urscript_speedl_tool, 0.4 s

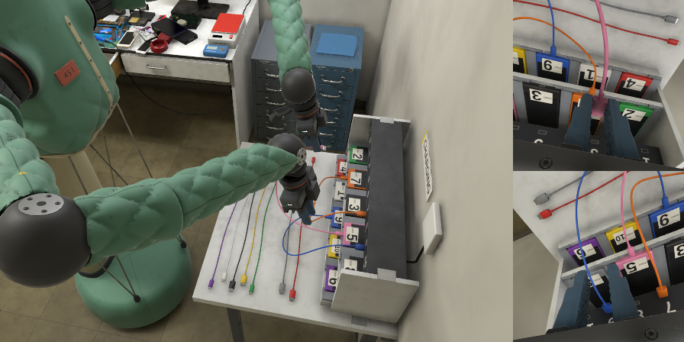R 103 843 576, 29 95 -11, 38 0 92, 21. L 147 842 815, 30 95 -6, 20 0 98, 15. Base. Camera 1080, -2 76 65, 100 3 0

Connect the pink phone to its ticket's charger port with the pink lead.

speedl(in_tool([0.072, -0.141, -0.024, 0.19, 0.00, 0.60]), a=5) # right
rq_move(207) # right
speedl(in_tool([-0.133, -0.143, 0.051, 0.00, 0.00, 0.00]), a=5) # left
rq_move(255) # left
set_base([0.000, 0.000, 0.000])
